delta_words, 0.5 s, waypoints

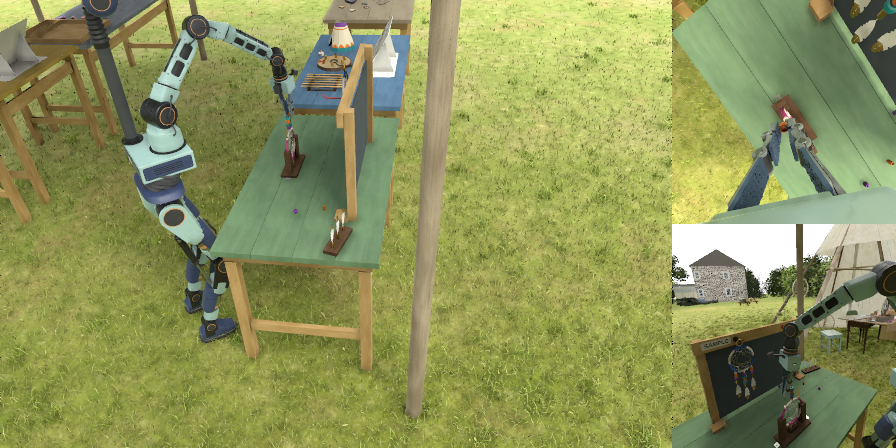R -269 1087 2229, 8 98 16, 88 0 -48, 14. Base. Camera 1360, -3 62 78, 100 5 0

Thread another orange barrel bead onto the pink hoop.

R right 2 down 38 away 1 tipaway 0 close 6 B500500500
